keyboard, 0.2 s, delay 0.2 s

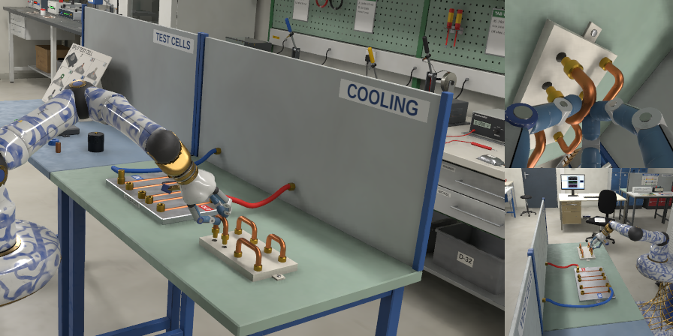R -28 585 1506, 54 75 39, 60 -66 44, 7, tips 0 -17 147, 6 6 144, -6 6 144. Base. Camera 679, 2 29 96, 100 -8 0

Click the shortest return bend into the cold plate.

> a7 r23 w30 x7
